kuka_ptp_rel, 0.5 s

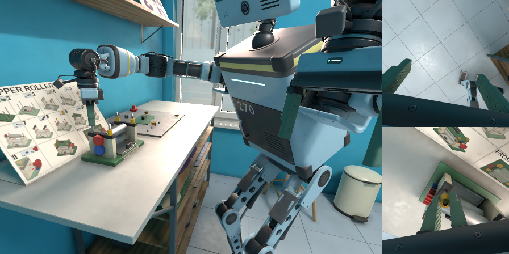R joints 123 23 -90 56 -88 93 28, 660 -209 146, 0 0 -100, 9 -100 0, 15. L joints 141 85 -79 132 103 -109 48, 350 394 267, 19 8 -98, 1 -100 -8, 110. Torso joints 383. Base. Camera 633 557 370, -40 -86 -32, -91 41 4

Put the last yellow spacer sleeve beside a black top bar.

R: PTP_REL {A1 -0.80, A2 0.09, A3 -0.18, A4 0.16, A5 -0.33, A6 -0.82, A7 0.04}
R: GRIP(0.4)
